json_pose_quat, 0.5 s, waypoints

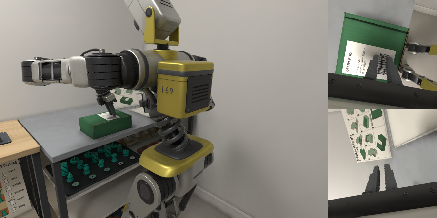R 438 -244 916, 93 -31 -21, -21 0 -98, 12. L 427 -28 896, 0 -35 -94, -100 1 0, 19. Base. Camera -428 494 1217, 65 -71 -29, -73 -68 3
{"right": {"position": [0.438, -0.244, 0.916], "rotation": [0.353, -0.474, 0.615, -0.522], "gripper": 0.012}, "left": {"position": [0.427, -0.028, 0.896], "rotation": [0.125, 0.691, -0.701, 0.124], "gripper": 0.019}, "base": [0.000, 0.000, 0.000]}

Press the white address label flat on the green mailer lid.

{"right": {"position": [0.437, -0.243, 0.916], "rotation": [0.356, -0.477, 0.611, -0.521]}, "left": {"position": [0.429, -0.022, 0.912], "rotation": [0.127, 0.691, -0.700, 0.124]}}
